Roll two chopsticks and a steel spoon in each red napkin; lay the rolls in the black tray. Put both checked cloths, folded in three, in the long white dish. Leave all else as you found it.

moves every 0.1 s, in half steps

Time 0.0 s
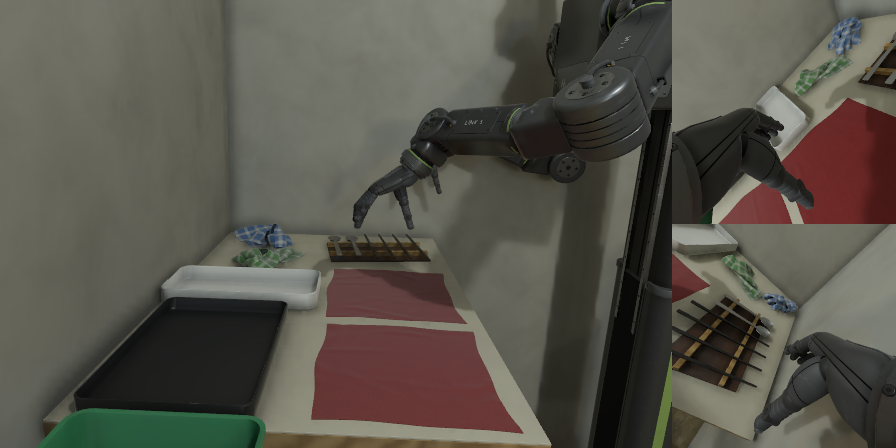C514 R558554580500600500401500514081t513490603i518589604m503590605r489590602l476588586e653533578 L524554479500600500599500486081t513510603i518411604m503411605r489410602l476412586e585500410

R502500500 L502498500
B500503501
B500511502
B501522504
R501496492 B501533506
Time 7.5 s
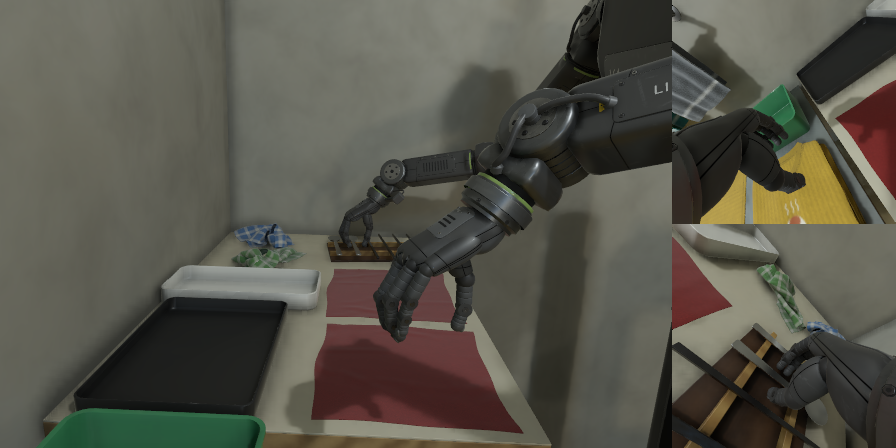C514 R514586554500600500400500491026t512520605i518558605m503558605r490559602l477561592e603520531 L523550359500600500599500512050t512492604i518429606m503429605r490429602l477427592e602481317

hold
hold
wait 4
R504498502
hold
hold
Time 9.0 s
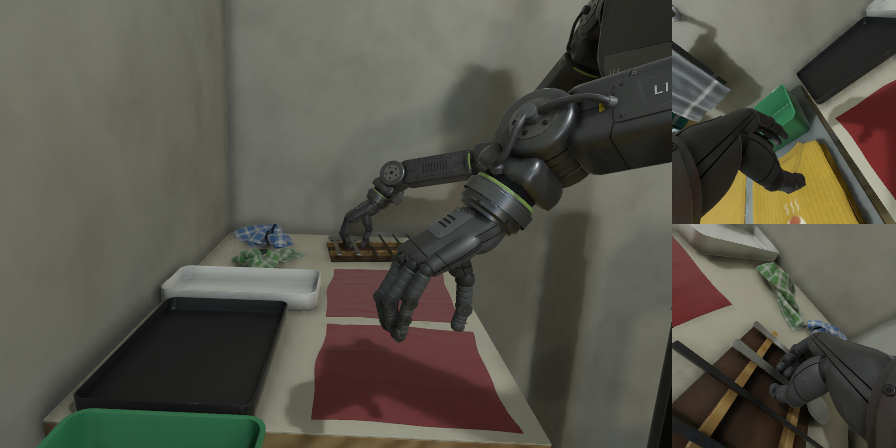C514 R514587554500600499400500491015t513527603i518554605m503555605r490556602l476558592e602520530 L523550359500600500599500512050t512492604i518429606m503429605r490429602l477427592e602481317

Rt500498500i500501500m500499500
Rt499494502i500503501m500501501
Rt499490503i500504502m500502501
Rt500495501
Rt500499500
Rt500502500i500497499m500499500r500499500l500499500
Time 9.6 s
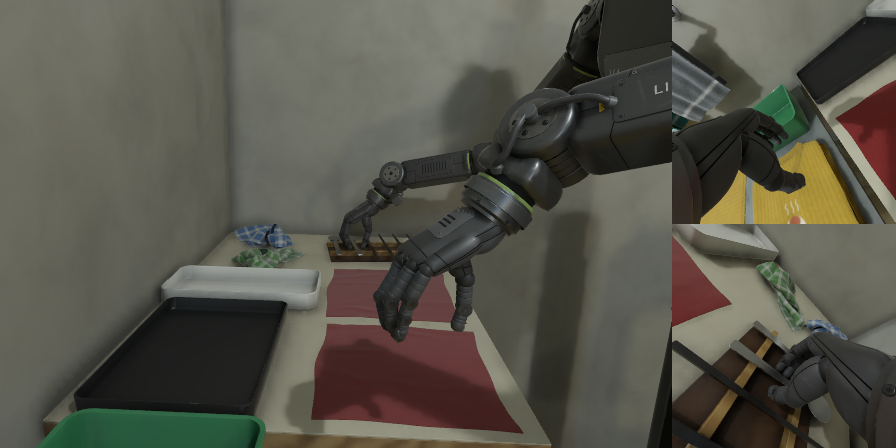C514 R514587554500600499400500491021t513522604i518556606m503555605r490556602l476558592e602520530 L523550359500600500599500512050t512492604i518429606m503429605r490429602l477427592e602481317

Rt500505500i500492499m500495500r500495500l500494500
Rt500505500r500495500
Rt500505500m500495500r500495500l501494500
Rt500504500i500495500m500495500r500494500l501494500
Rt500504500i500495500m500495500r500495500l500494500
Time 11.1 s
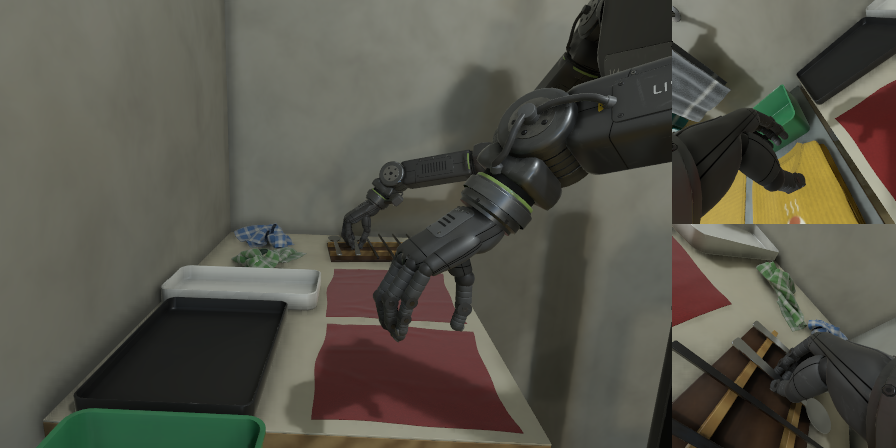C514 R514587554500600499400500491005t513530604i519548606m503547605r490546602l477543592e602520530 L523550359500600500599500512050t512492604i518429606m503429605r490429602l477427592e602481317

hold
Re500490518
Re504478537
Re504468549
Re500462550
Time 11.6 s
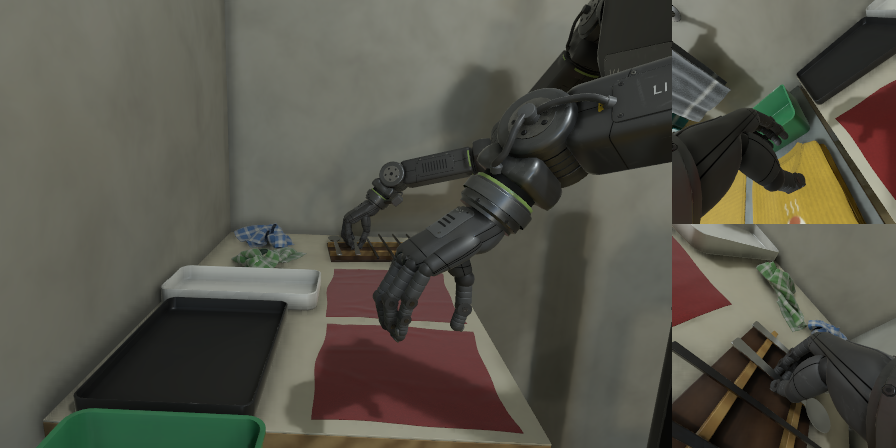C514 R514587554500600500400500491005t513530604i519548606m503547605r490546602l477543592e602517535 L523550359500600500599500512050t512492604i518429606m503429605r490429602l477427592e602481317

Re496460548
R504500500r500497499e492458545
Re487458541
Re484458534
Re480458530
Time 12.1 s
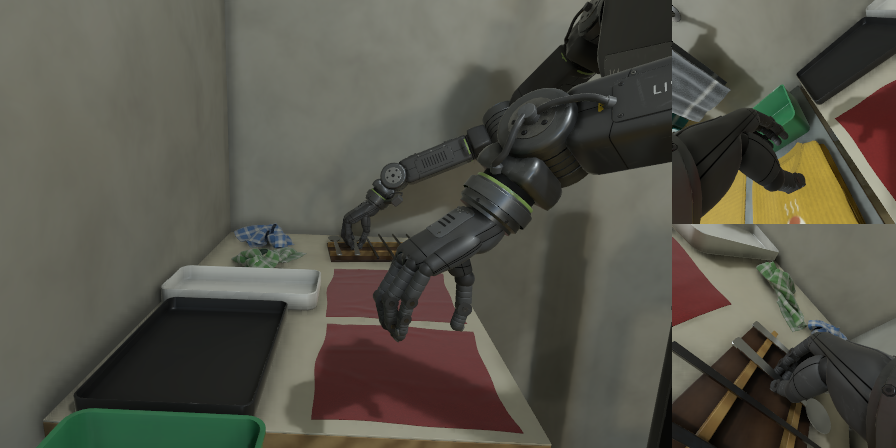C514 R514587554500600500400500491005t513530604i519548606m503547605r490546602l477543592e601508544 L523550359500600500599500512050t512492604i518429606m503429605r490429602l477427592e602481317

Re479458526
Re477460521
Re476462517
R504496500e476464515
R504488500500500498500
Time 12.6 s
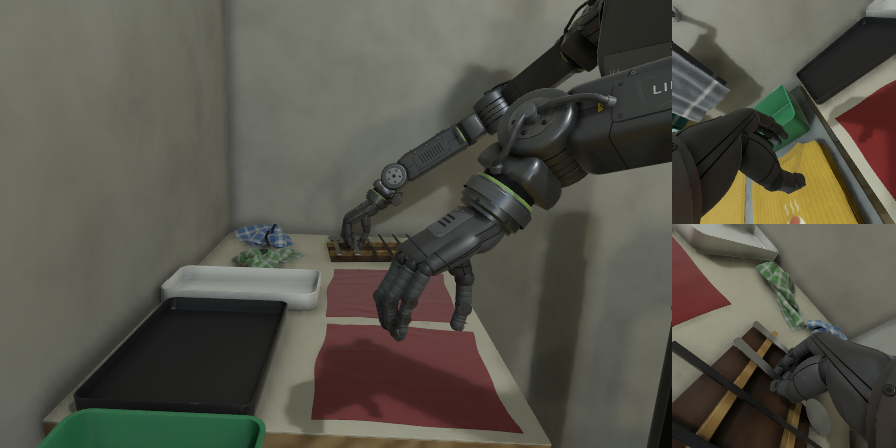C514 R514587554499600499400499491005t513530604i519548606m503547605r490546602l477543592e597499549 L523550359500600500599500512050t512492604i518429606m503429605r490429602l477427592e602481317

R506478501
R506466501
R505456495502500500500t501510496i499495498l500501500
R506446487t502508497m500498500
R510444471t501496502i500500501m500499501r499498501
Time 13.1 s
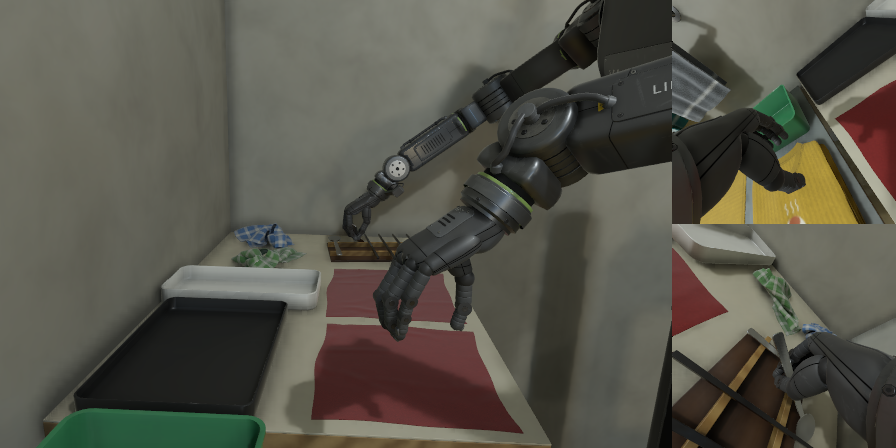C514 R514580553500600500400500491000t512537602i518543604m503544604r490544601l477544592e597492554 L523550359500600500599500512050t512492604i518429606m503429605r490429602l477427592e602481317

R516448450t501498503i500498501m500498502
R521456430m500498501
R523468412t500503501
R526480400t501506498i499495498m500498499
R525490394t501506498
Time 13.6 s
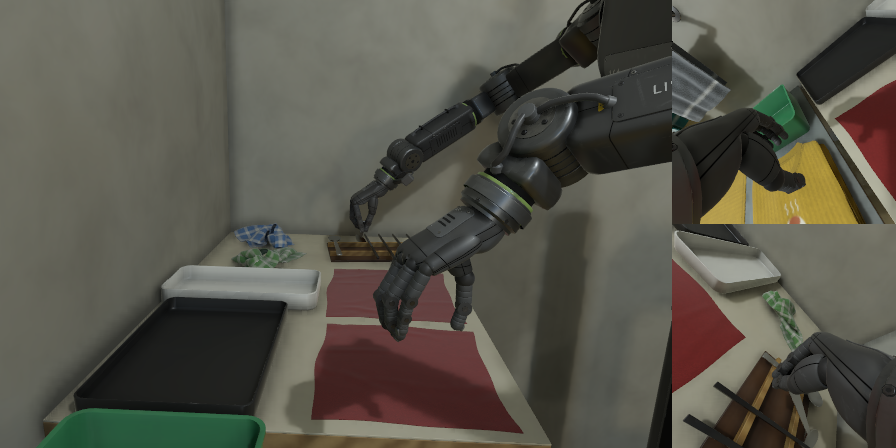C514 R518572539500600501400500491000t512535605i518543606m503542606r489542602l477544592e603489559 L523550359500600500599500512050t512492604i518429606m503429605r490429602l477427592e602481317

R526496390t501507497m500498499
R524498390500502500500t502513495i499493497m501497498
R519498412t502514494i499492497m501496498
Rt502515494i499491496
hold
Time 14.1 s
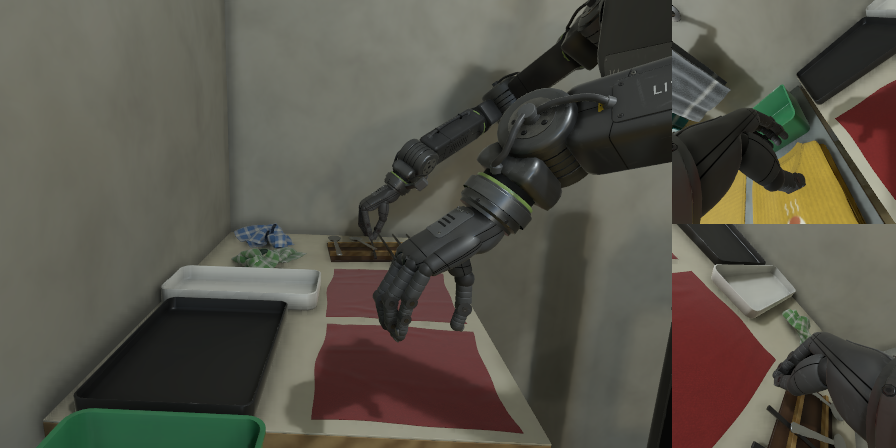C514 R522571520500600501400500492000t512537604i517543606m504542605r489542602l477544592e604495556 L523550359501600500599500512050t512492604i518429606m503429605r490429602l477427592e602481317

R502500496m500496498
Rt502506498i500494498m500498499
Rt501502499i501497499m500499500
R502498500t501501499i501499500m500499500
Rt500492501i501510502m499506501r501498498
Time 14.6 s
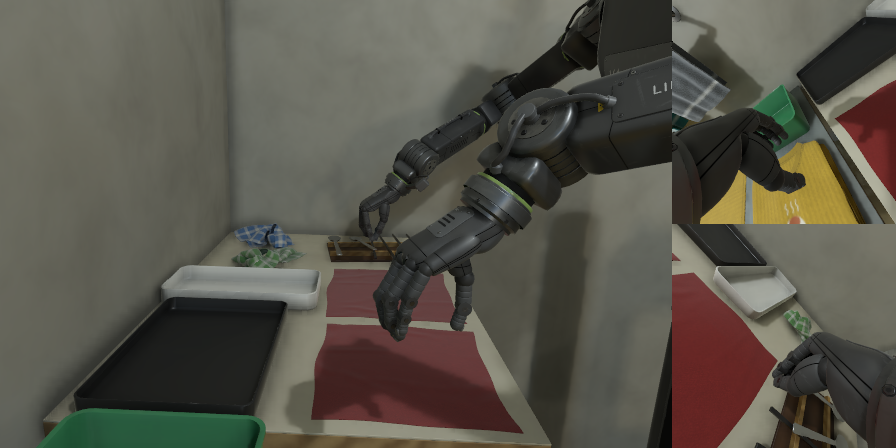C514 R522571518500600501400500492000t512536604i518544606m504542606r489542602l477544592e604495556 L523550359500600500599500512050t512492604i518429606m503429605r490429602l477427592e602481317

Rt500479503i502525503m499517503r503490487l504494495
Rt498463502i503536501m499534503r503486469l509486481
Rt500460498i501533497m502540499r502492462l507487466
Rt501471496r501501470l502496465
Ri499512497r499505485l499502478
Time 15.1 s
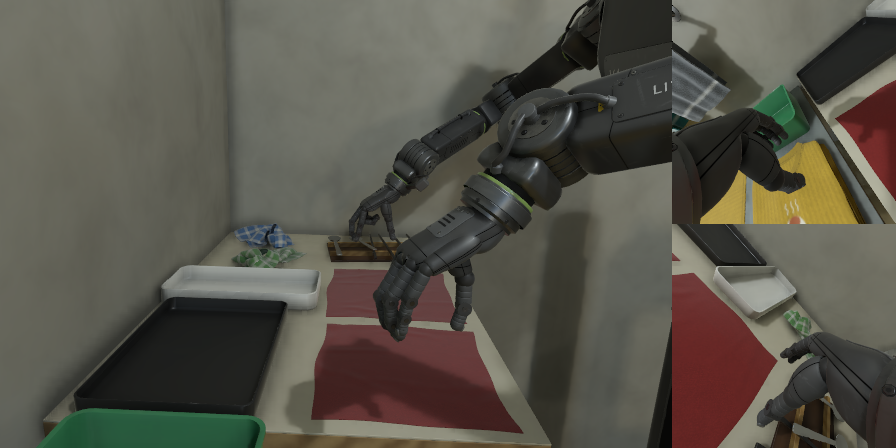C514 R522571518500600501400500492078t512492604i520581607m504585606r493531560l483531556e604495556 L523550359500600500599500512050t512492604i518429606m503429605r490429602l477427592e602481317

Ri500509497m501507498r499502495l499504490
Rr499501497l499501497
R501500504t500507501i500497500m500496500r499502498
R502502514500498500500t500513501i500491500m500489500
R501504528498496500500t500515501i500491500m500488500r500501499
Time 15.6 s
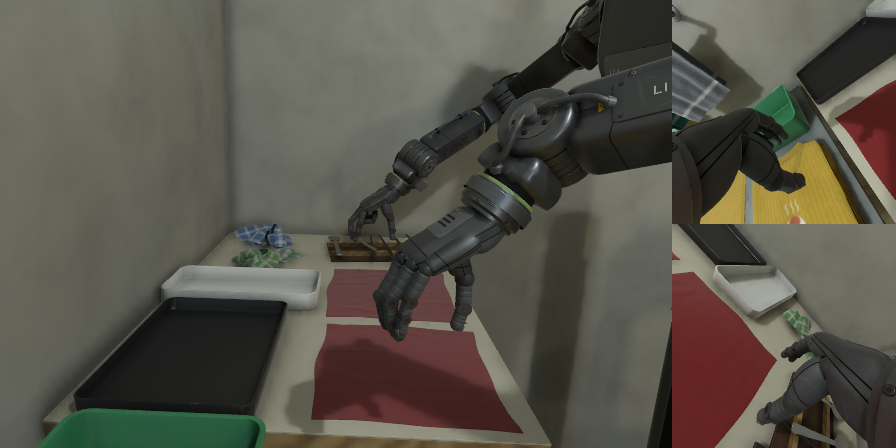C514 R522572520500600500400500491069t513498604i520579607m505582605r491534556l482533550e604495556 L523550359500600500599500512050t512492604i518429606m503429605r490429602l477427592e602481317

R501506544498494500500t500512500m500488500
R499510556496492500500t500512500i500493499m500488500
R500512564496490500500t500514500i500491499m500488500
R497510570494488499500t500513500i500490500m500488500
R499510570494488499500t500511500i500488500m500488500
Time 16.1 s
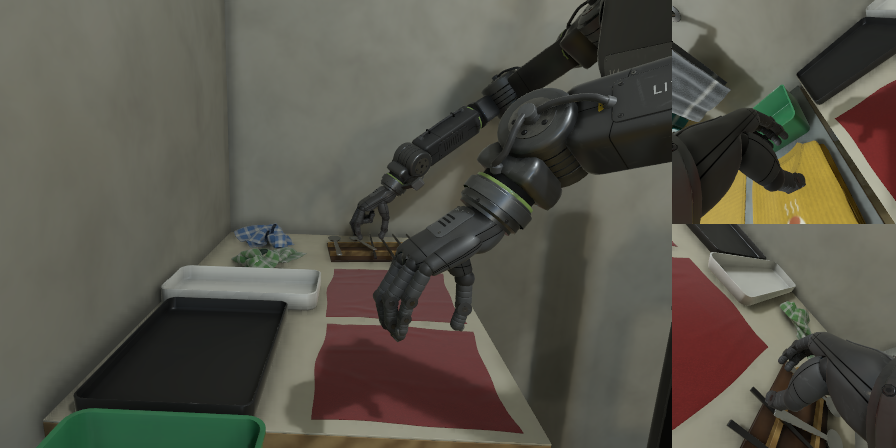C514 R522574532501600497401501484035t513517605i520566605m505564605r492534556l482533550e604490558 L523550359500600500599500512050t512492604i518429606m503429605r490429602l477427592e602481317

R497510572494490499500t500503500i500489500m500495500
R497510572496490500500t500502500i500495500m500495500
R497510574496490500500t500499500m500499500
R497510574496490501500t500505499i500498500m500496499r500500499l500500499
R495510570496490501500t500500499i500499500m500499500r500501500l501500500
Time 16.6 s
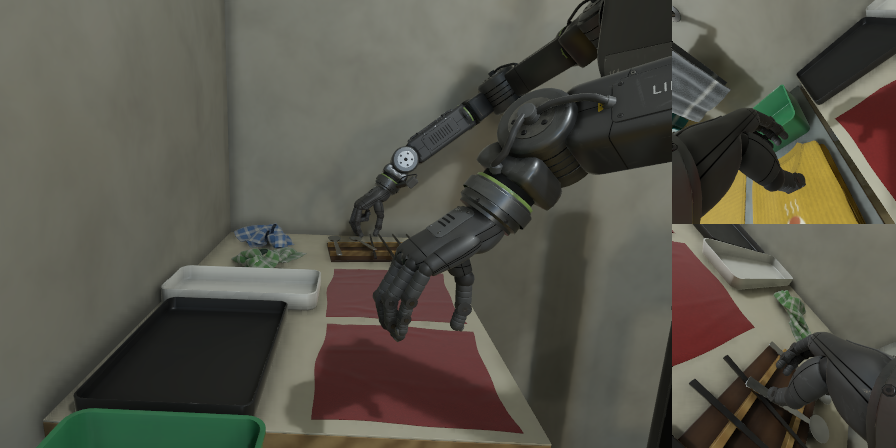C514 R521577548502600494403501477023t513522604i520558605m505557605r492534555l482533550e602488559 L523550359500600500599500512050t512492604i518429606m503429605r490429602l477427592e602481317

R498510566496490501500t500506499i500496499m500497499r500500499l500500499
R499508558496490501500t500500501i500499500m501500500r500500501l500500501
R500506546498492502500t500503500i500498500m500498500r500499500l500501500
R500504530498494500500t500498500i500501500m500501500l500500501
R500502516
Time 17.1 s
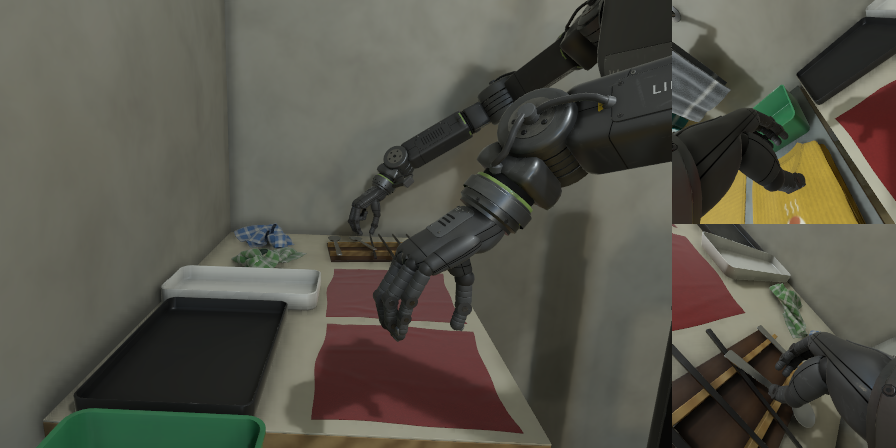C514 R520578558502600492404500472019t513524604i520556605m505555605r492533555l482533550e601494555 L523550359500600500599500512050t512492604i518429606m503429605r490429602l477427592e602481317

R501500506500498500500t500498500i500501500m500501500
Rr500501500
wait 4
R502498498
hold
R502498498
hold
hold
R502500500
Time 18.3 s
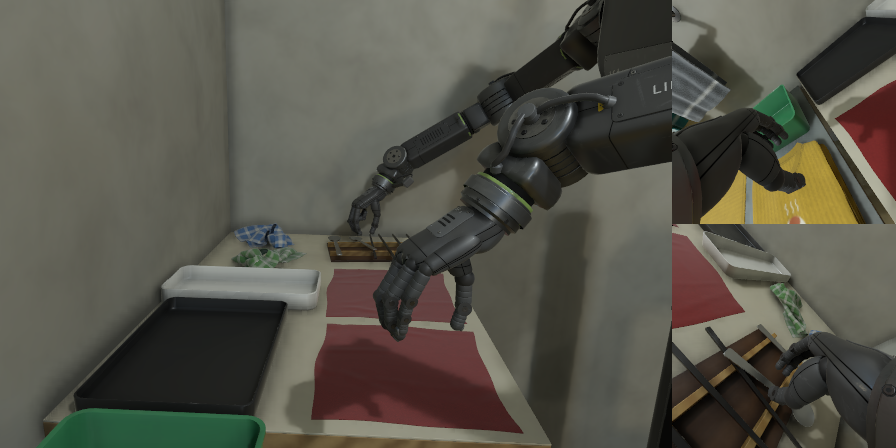C514 R520579559503600492404500471022t513522604i520557605m505556605r492534555l482533551e600495554 L523550359500600500599500512050t512492604i518429606m503429605r490429602l477427592e602481317

R500504500t500505499i500497499m500498499r500500499l501500499
R500510500t500500501i501500500m501500500r500499500
R500512502t500505499i500498499m500498499r500500499
R500512502t501509498i499496499m500496499r500500498l500500498
R500512502t500499500i500501500m500501500r500500501l500500501
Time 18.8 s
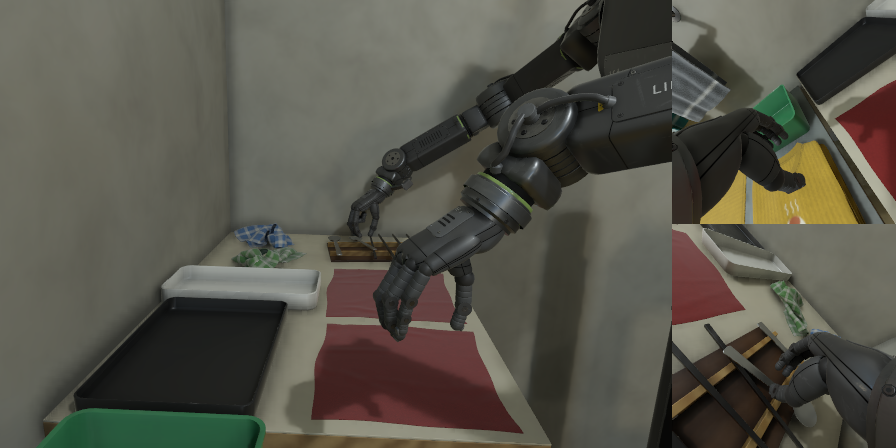C514 R520581559503600492404500471015t513527603i520554604m505554604r492534554l482533549e599496553 L523550359500600500599500512050t512492604i518429606m503429605r490429602l477427592e602481317

R500512502t500502499i500500501m500499500r500500501l500501500
R500514500t499495501i501502501m500501501l500500501
R500512500t500501500
R500514500t501507499i500497499m500497499r500500498l500500499
R502512500t501512497i499495498m500495498l501500498
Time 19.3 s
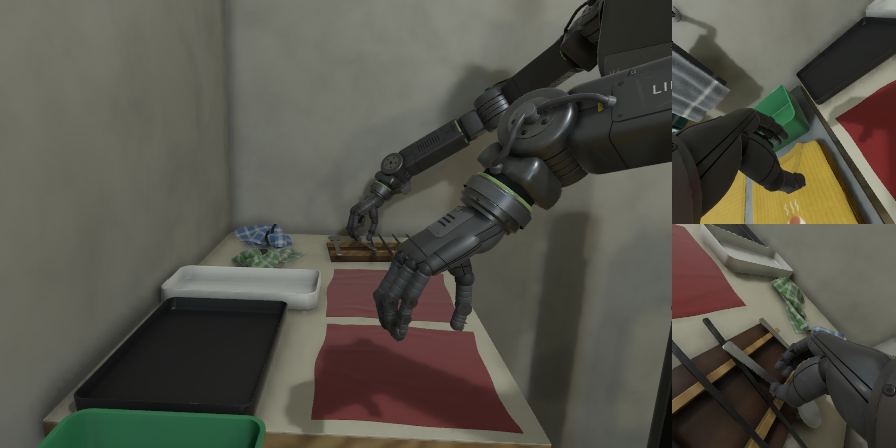C514 R519583559503600492404500471016t513527604i520555605m505554605r492534555l482533550e597499550 L523550359500600500599500512050t512492604i518429606m503429605r490429602l477427592e602481317

R502512500t500496501i500500501m500501500r500500501l500500501
R502512498i500502501m500503502l500500501
R502514498
R502514498
R502512496
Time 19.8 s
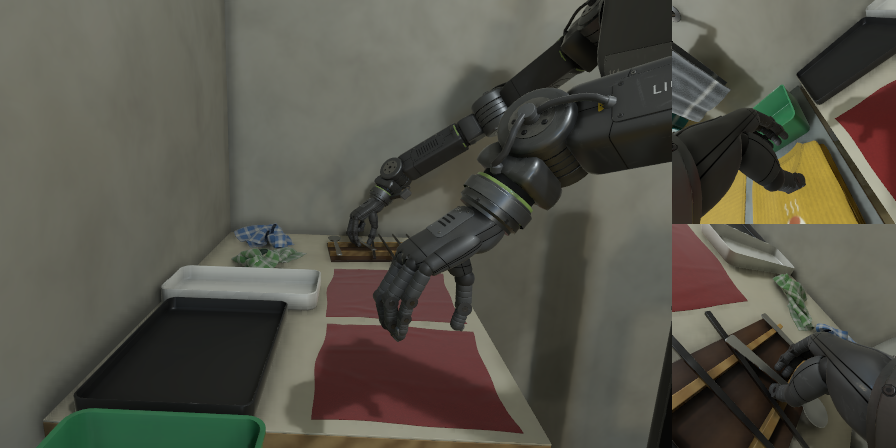C514 R519587559503600492404500471018t513525604i520555605m505555606r492534556l482533550e595501547 L523550359500600500599500512050t512492604i518429606m503429605r490429602l477427592e602481317

R502508498
R504504499
hold
hold
hold
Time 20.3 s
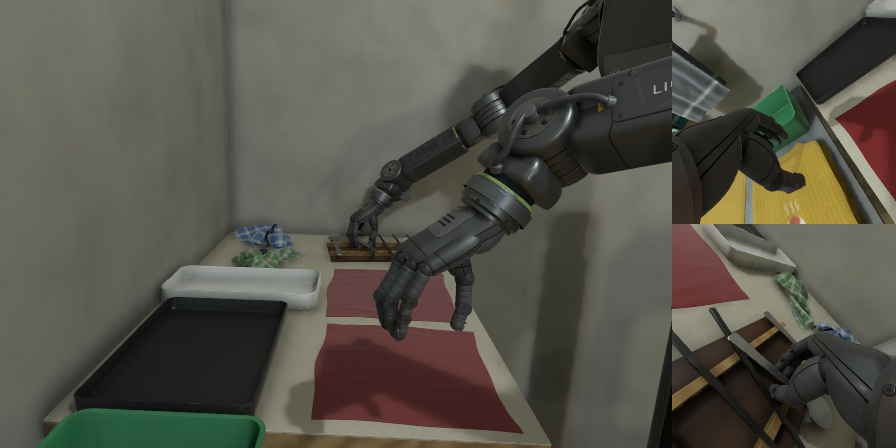C514 R519588559503600492404500471018t513524604i520555605m505555606r492534556l482533550e595502546 L523550359500600500599500512050t512492604i518429606m503429605r490429602l477427592e602481317

Rt500504500i500496500m500495500
Rt500505500i500495500m500494500
Ri500495500m500494500
Rt500504500i500495500m500494500
Rt500504500i500495500m500494500
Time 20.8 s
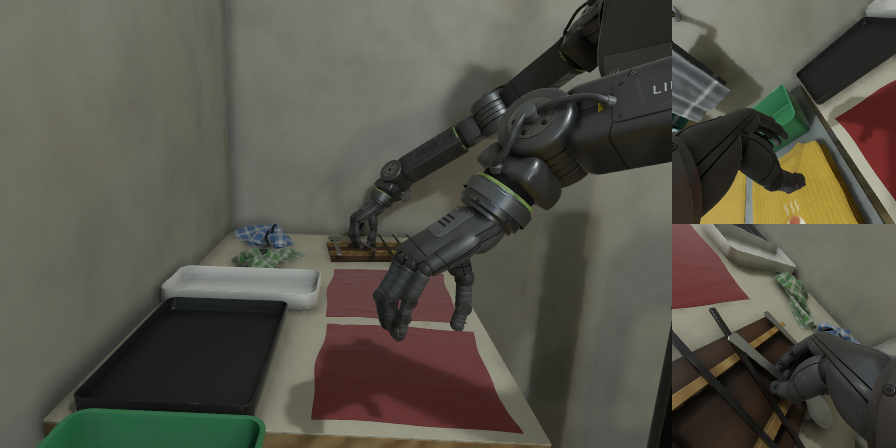C514 R519588559503600492404500471006t513529604i520549605m505547606r492534556l482533550e595502546 L523550359500600500599500512050t512492604i518429606m503429605r490429602l477427592e602481317

Rt500504500i500495500m500494500
Rt500504500i500494500
Rt500504500
Rt500504500
Rt500506498i499496498m500497498r500500499
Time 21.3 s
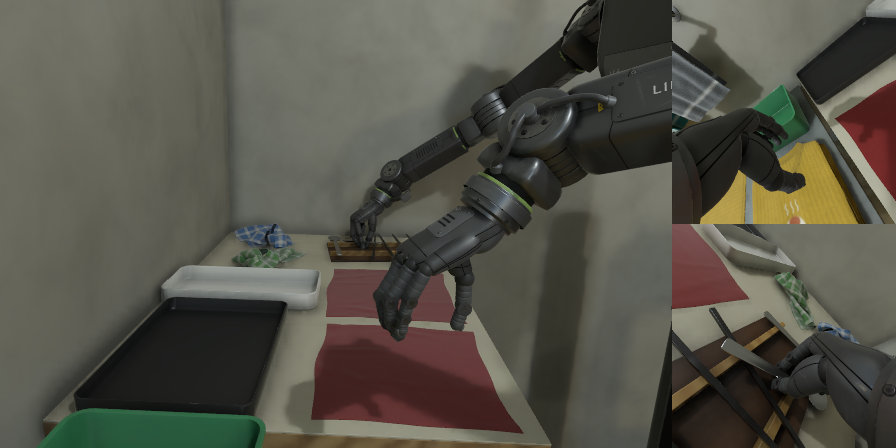C514 R519588559503600492404500471000t512533605i521544606m505542606r492534556l482533550e595502546 L523550359500600500599500512050t512492604i518429606m503429605r490429602l477427592e602481317

Rt502512495i498493497m499494497r500500498l500500498
Rt503518492i497491496m499491495r500500497l501500498
hold
Rt502515494i498492497r500500498l501500498
Rt501514494r500500498
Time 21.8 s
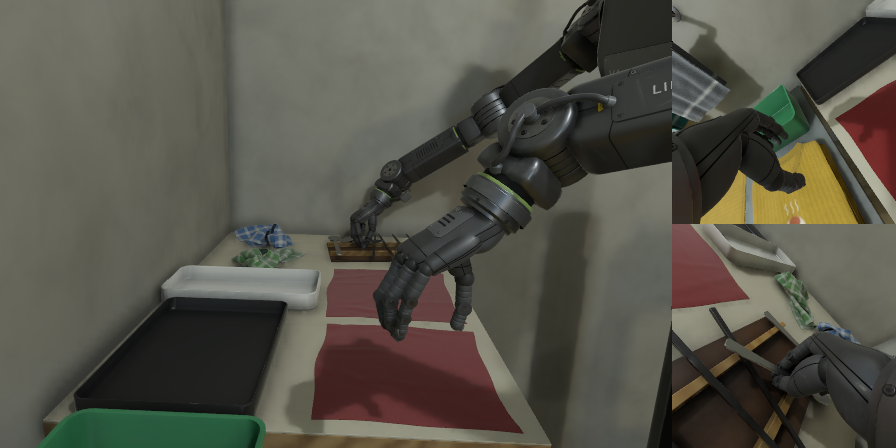C514 R519588559503600492404500471000t513537603i520542605m506540604r492534552l483533547e595502546 L523550359500600500599500512050t512492604i518429606m503429605r490429602l477427592e602481317

Rr500500498l500500498
Ri497491496m498493496r500500498l500500498
Rr500500498
Rr500500498l500500498
Rt502514494r500500498
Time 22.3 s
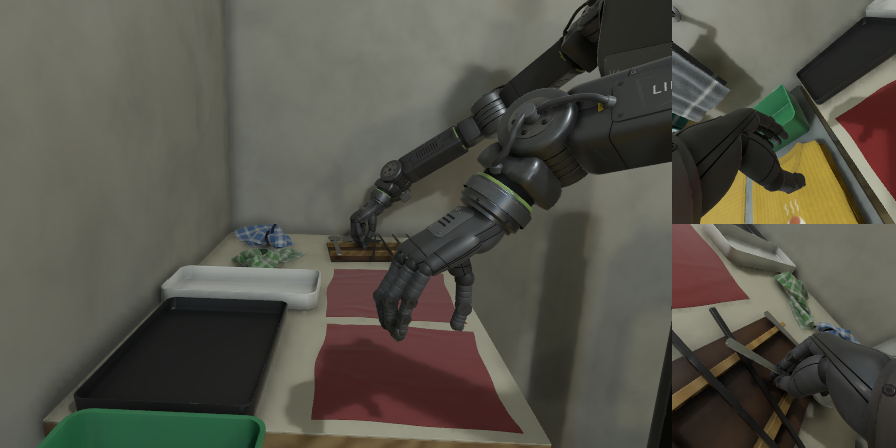C514 R519588559503600492404500471000t512537603i520541605m503538604r492533549l482533545e595502546 L523550359500600500599500512050t512492604i518429606m503429605r490429602l477427592e602481317

Rr500501498l500501499
R502494500l500501499
R502490500502500500500m501496498
R500482500504500502500r499501499l500501499e508480519
R502474498506500503500e514472530
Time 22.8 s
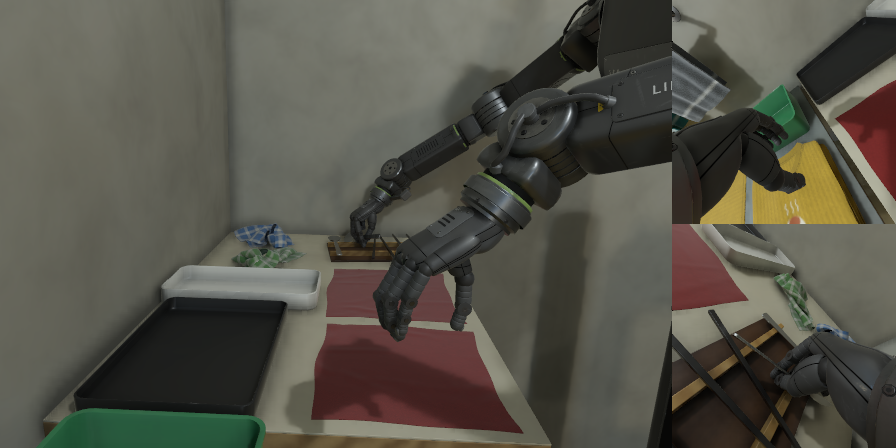C514 R519586559502600493404500471000t512539603i520541605m503537603r492535548l482534543e596501548 L523550359500600500599500512050t512492604i518429606m503429605r490429602l477427592e602481317

R502468498510500503500e520468535
R504466497510502503500r500501499e522466535
R504466497512502503500
R505470495510504503500
R505474493510506501500r500501500
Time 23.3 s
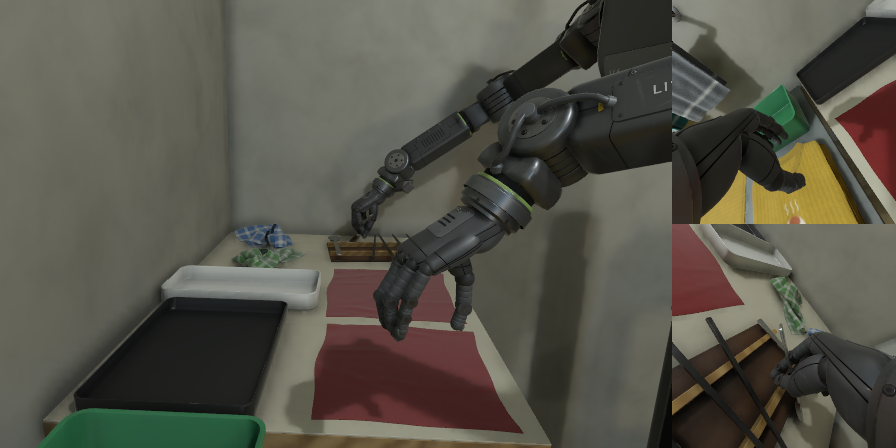C514 R519580559500600501404500473000t512539603i520541605m503537603r492536547l482535543e600493555 L523550359500600500599500512050t512492604i518429606m503429605r490429602l477427592e602481317

R505476493510508503500
R505480493510508503500
R505484491508510503500
R505486491508510501500
R505488491506510501500
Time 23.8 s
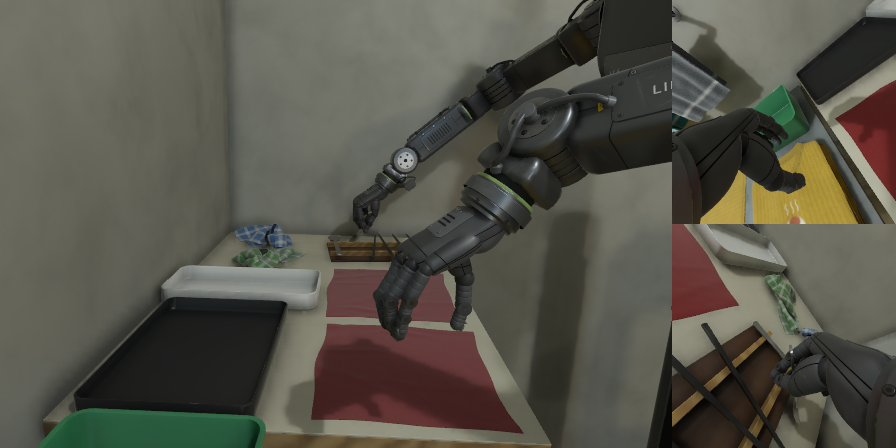C514 R520577557499600508402500479000t512539603i520541605m503537603r492536547l482535543e600486559 L523550359500600500599500512050t512492604i518429606m503429605r490429602l477427592e602481317

R505490491504508500500e495480505
R505494491504506502500e498490504
hold
R504498497502502500500
hold
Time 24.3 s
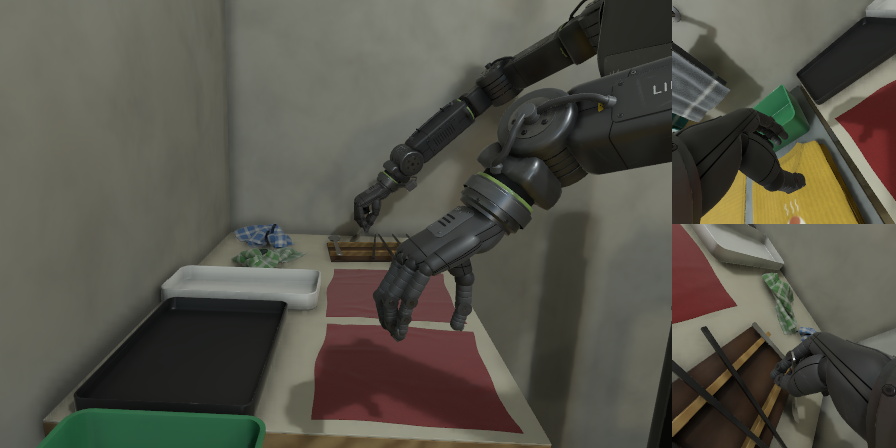C514 R520576556498599510402500482000t512539603i520541605m503537603r492536547l482535543e600483560 L523550359500600500599500512050t512492604i518429606m503429605r490429602l477427592e602481317

hold
R502498500
hold
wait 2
R502498498
R500500496498502500500
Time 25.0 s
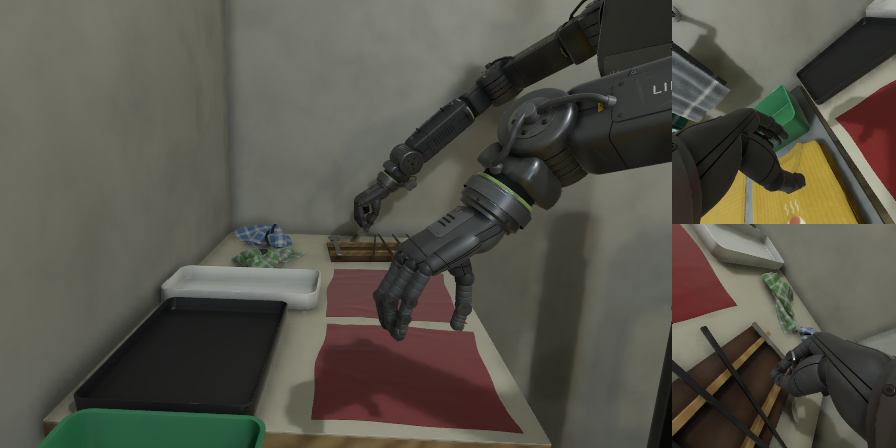C514 R520576556498599510402500482000t512539603i520541605m503537603r492536547l482535543e600483560 L523550359500600500599500512050t512492604i518429606m503429605r490429602l477427592e602481317

R501502494496502500500
R501506494494502499500
R501508492494502499500
R501510492494504499500
R501510490494504499500
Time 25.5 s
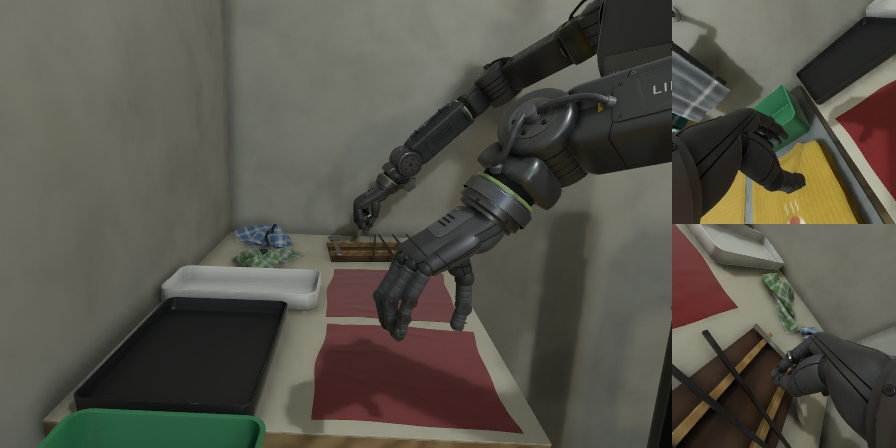C514 R520577555499600507401500484000t512539603i520541605m503537603r492536547l482535543e599484559 L523550359500600500599500512050t512492604i518429606m503429605r490429602l477427592e602481317

R501510490494504499500
R499508490492504501500
R499508492
R499508490492504499500
R499510490492502499500
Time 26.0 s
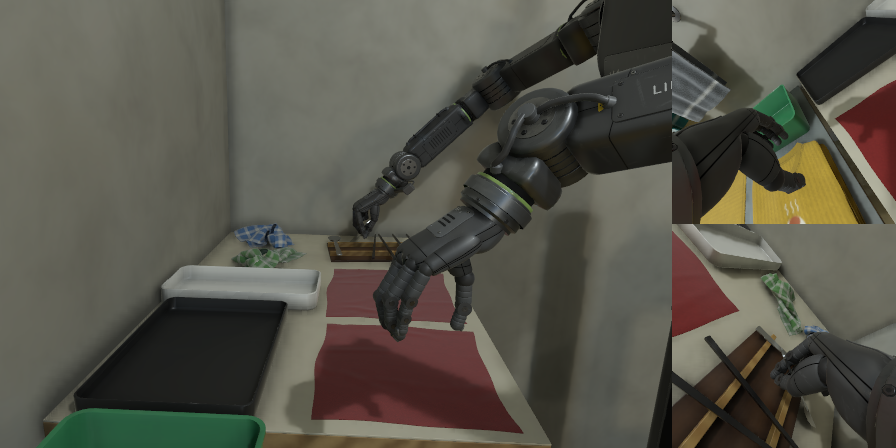C514 R519579553499600502401500487000t512539603i520541605m503537603r492536547l482535543e597485558 L523550359500600500599500512050t512492604i518429606m503429605r490429602l477427592e602481317

R499510490492504499500
R501510492494504499500
R501508490494504499500
R499508490494502499500
R499508488494502499500
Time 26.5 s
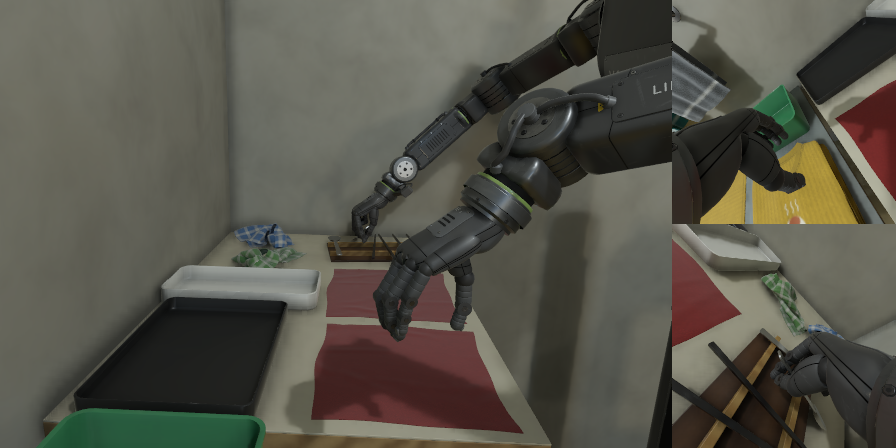C514 R519582551500600496401500489000t512539603i520541605m503537603r492536547l482535543e597488556 L523550359500600500599500512050t512492604i518429606m503429605r490429602l477427592e602481317

R501506488494502499500
R499504488
R501504488496502500500
R502504486
R502502486496502501500
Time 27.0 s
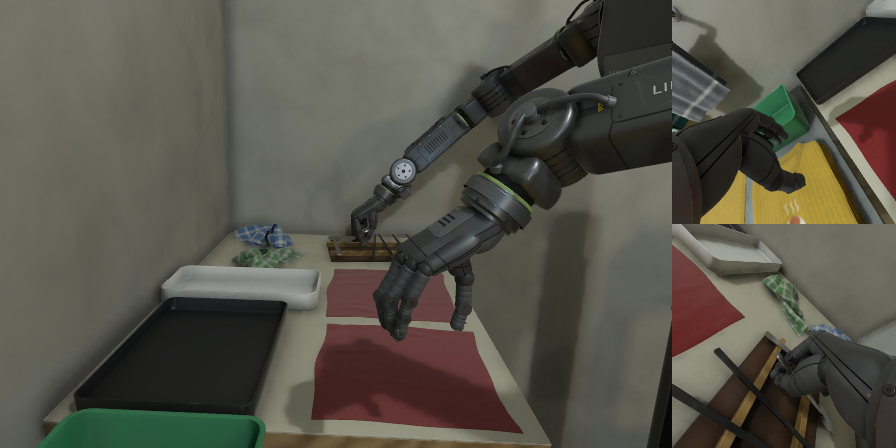C514 R519583548501600493400500491000t512539603i520541605m503537603r492536547l482535543e597490555 L523550359500600500599500512050t512492604i518429606m503429605r490429602l477427592e602481317

R502502486
R502502486498502500500
R502500486
hold
hold
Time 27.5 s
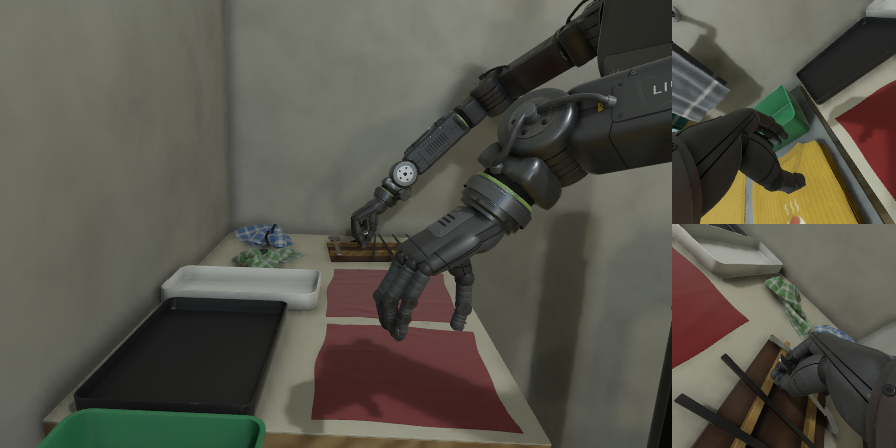C514 R519584546501600492400500491000t512539603i520541605m503537603r492536547l482535543e595489555 L523550359500600500599500512050t512492604i518429606m503429605r490429602l477427592e602481317

hold
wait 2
R502500496
R503500492
R503500488e490492497
R504498486e488490499
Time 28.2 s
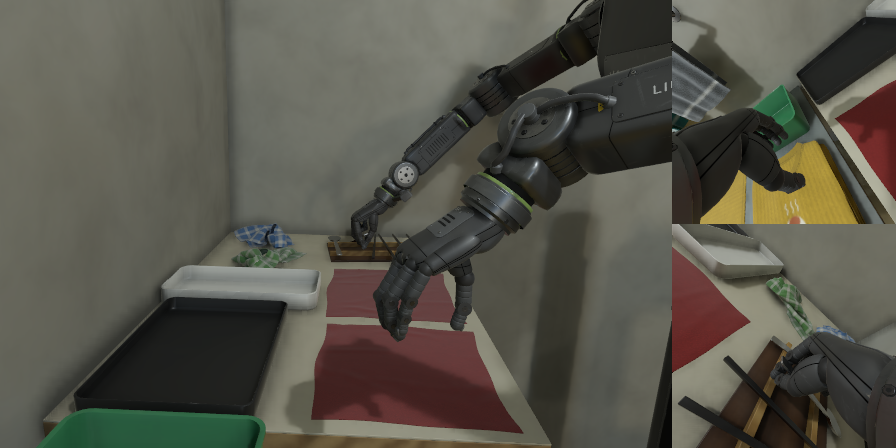C514 R519584545501600492400500492000t512539603i520541605m503537603r492536547l482535543e595489555 L523550359500600500599500512050t512492604i518429606m503429605r490429602l477427592e602481317

R504498486e490492499
R503500488e494496497
R503498490498500500500
R503498494
hold
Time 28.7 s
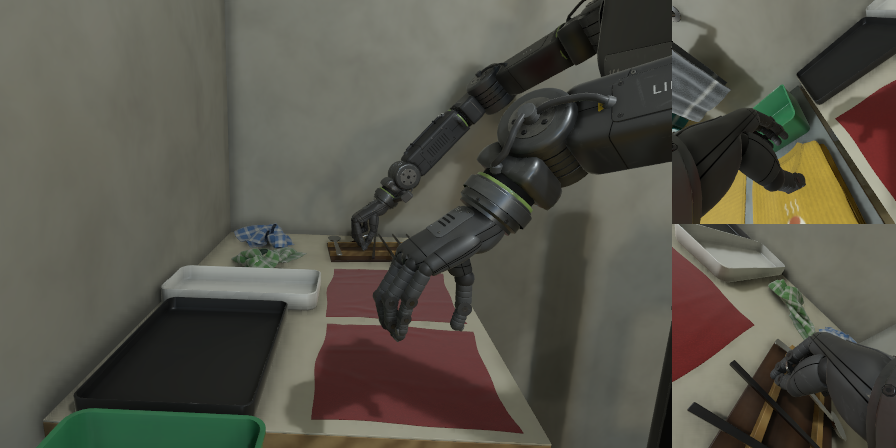C514 R519584543501600491400500491000t512539603i520541605m503537603r492536547l482535543e594488555 L523550359500600500599500512050t512492604i518429606m503429605r490429602l477427592e602481317

hold
hold
hold
Rt502511495i497493497
Rt501503498i499499499m502502499r500499501l500500502
Rt500493501i500507501m502509501r500498505l500499503
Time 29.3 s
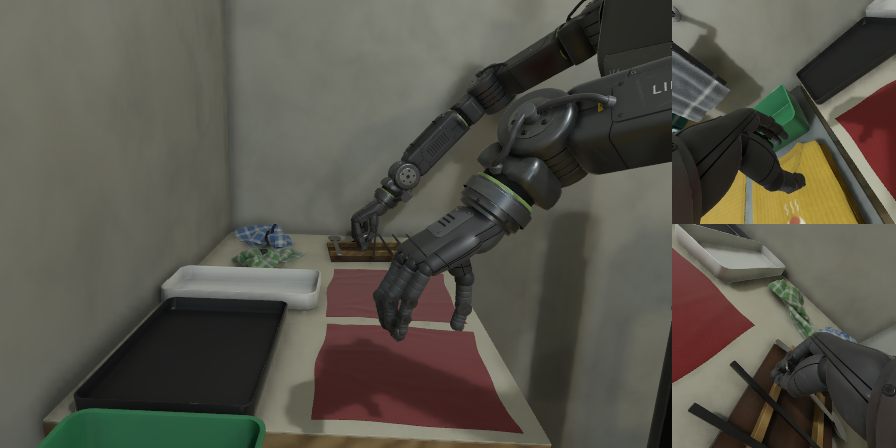C514 R519584542501600491400500491000t513539603i520542605m503538603r492536547l482535543e594488555 L523550359500600500599500512050t512492604i518429606m503429605r490429602l477427592e602481317

Rt500488502i500509500m502513502l501498506
Ri500508500m501512502r500499504l500499503
Rm501507501
Rr500500502l500500501
Rl501499502
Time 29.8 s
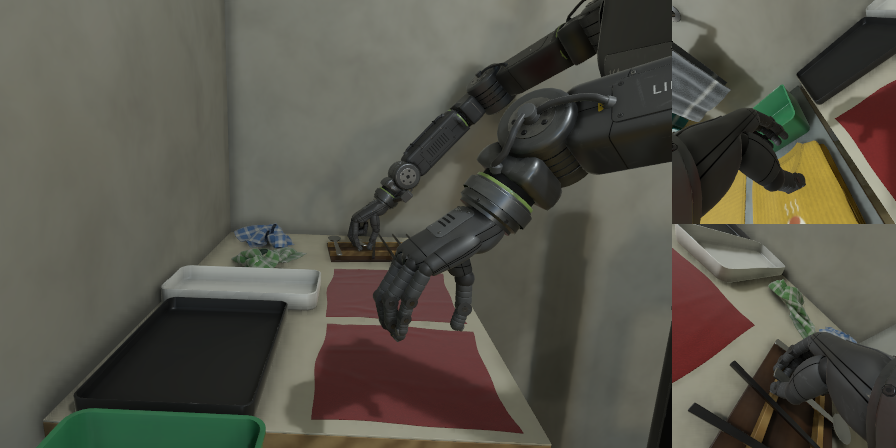C514 R519584542501600491400500491011t513528604i520551605m505551605r492534553l482533548e594488555 L523550359500600500599500512050t512492604i518429606m503429605r490429602l477427592e602481317

Rt500496500i500504500m500504500r500500502
Rt500494500i500506500m500506500r500500502
Rl500500501
hold
hold
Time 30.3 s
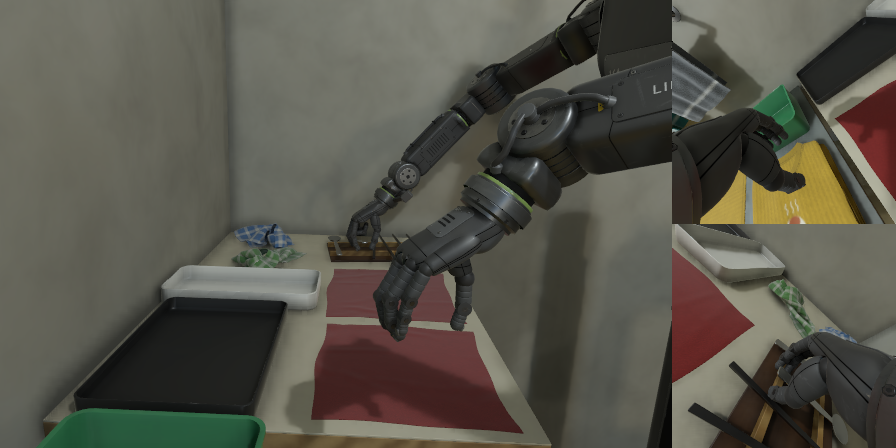C514 R519584542501600491400500491023t512522605i520557605m506557605r492534555l482532550e594488555 L523550359500600500599500512050t512492604i518429606m503429605r490429602l477427592e602481317

Rt500499500
hold
hold
hold
R502492500
R501484504
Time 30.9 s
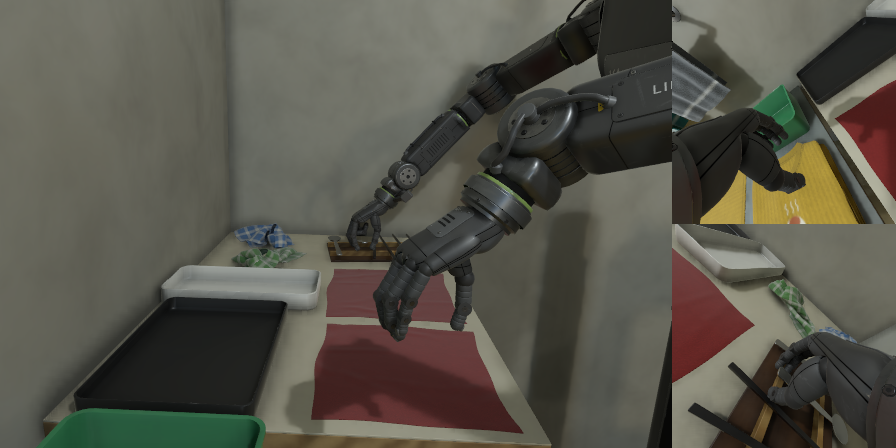C514 R519584543501600491400500491024t512521604i520558605m506557605r492534555l482532550e594488555 L523550359500600500599500512050t512492604i518429606m503429605r490429602l477427592e602481317

R500478514
R497480526
R495486538500502500500
R494492546
R496496552500504502500
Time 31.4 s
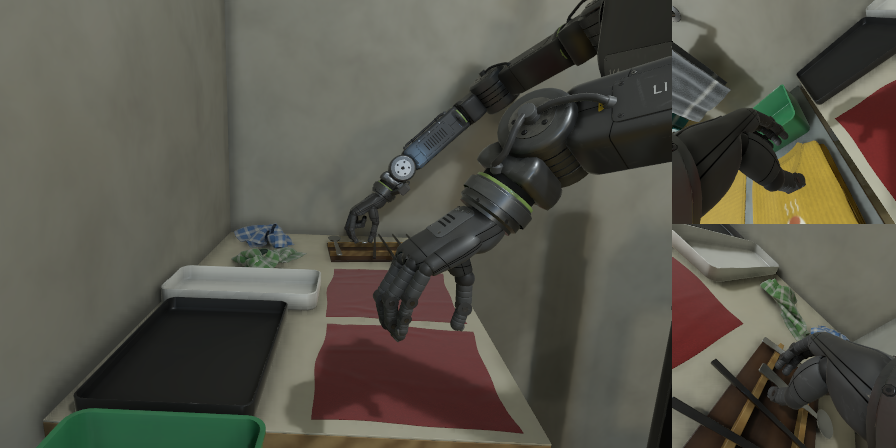C514 R518581548501600491400500492024t512521604i520558605m506557605r492534555l482532550e596488556 L523550359500600500599500512050t512492604i518429606m503429605r490429602l477427592e602481317

R495498554500504502500
R495500554500504502500
R495500554
R495500554500504500500
R497500554500504500500
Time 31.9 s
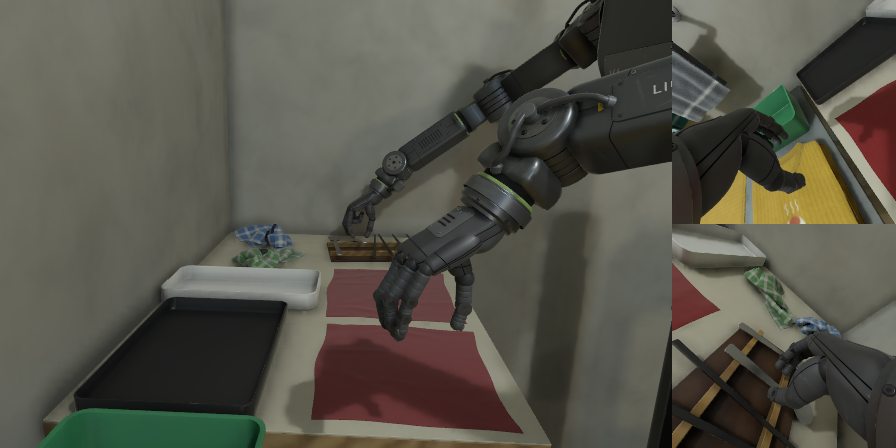C514 R516581560500600490400500495024t512521604i520558605m506557605r492534555l482532550e597493554 L523550359500600500599500512050t512492604i518429606m503429605r490429602l477427592e602481317

R500506548
R501512542
R503516529500502502500
R504518517
hold
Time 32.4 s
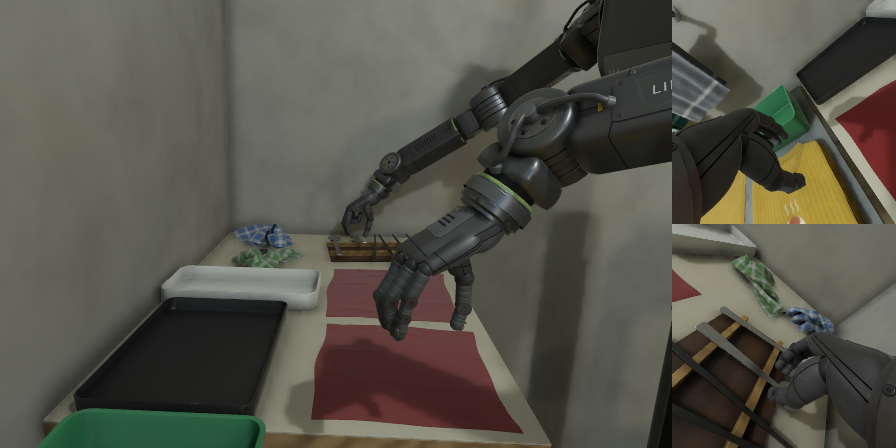C514 R516583568500599490400499497024t512521604i520558605m506557605r492534555l482532550e594499548 L523550359500600500599500512050t512492604i518429606m503429605r490429602l477427592e602481317

hold
R502500500
hold
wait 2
R502500498t500503500i499498500m500499500
R502504498t501508498i499496499m500497499r500500499l500501499
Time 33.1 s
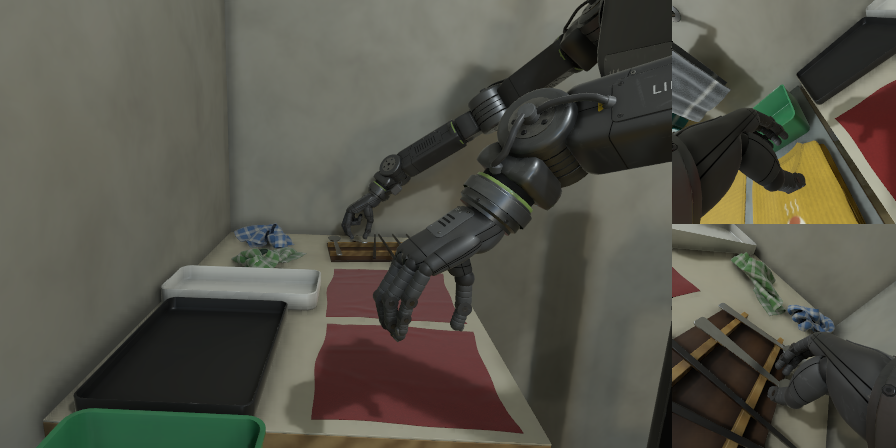C514 R516585569500600490400499497022t512522604i520557605m506557605r492534555l482532550e593499547 L523550359500600500599500512050t512492604i518429606m503429605r490429602l477427592e602481317

R502508498t500503500i500498500m500499500r500499500l500501500
R502510500500500498500t500499500m500499500
R500510500m500500501r500500501l500500501
R500510498
R502508498500498500500
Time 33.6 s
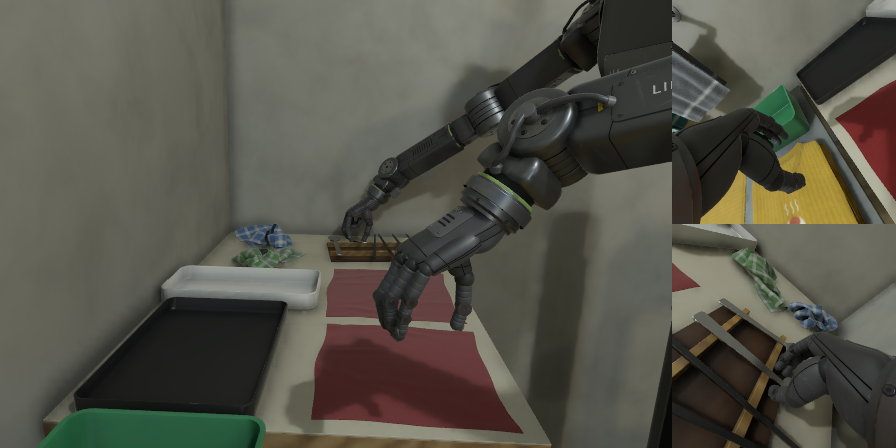C514 R516587569500599490400500497020t513523604i520555605m506556605r492534556l482533550e590501544 L523550359500600500599500512050t512492604i518429606m503429605r490429602l477427592e602481317

hold
hold
hold
hold
R502498498t500502500i500497500m500497500
R502498496i500498500m500498500
